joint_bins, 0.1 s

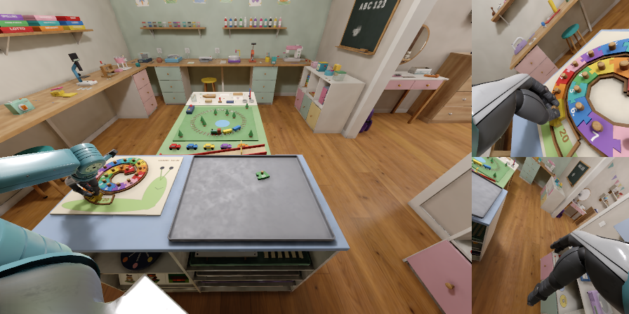R joints 88 122 -44 122 111 -78 8, 311 -481 352, 0 0 -100, 100 0 0, 96, tips 15 -12 123, 21 106 124, 4 106 125. L joints 105 110 -119 102 47 -83 123, 227 694 38, 0 4 -100, 47 -88 -3, 3, tips 15 -37 124, 24 -55 125, 6 -55 126. Torso joints 228. Base. Head 29 41. Camera 175 42 530, 66 37 -65, 49 -87 0

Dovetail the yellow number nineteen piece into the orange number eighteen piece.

128 128 128 128 128 128 128 255 128 128 128 128 128 128 128 128 128 128 127 127 127 128 129 129 0 128 128 128 128 128 128 128 128 128 128 128 128 128 128 128
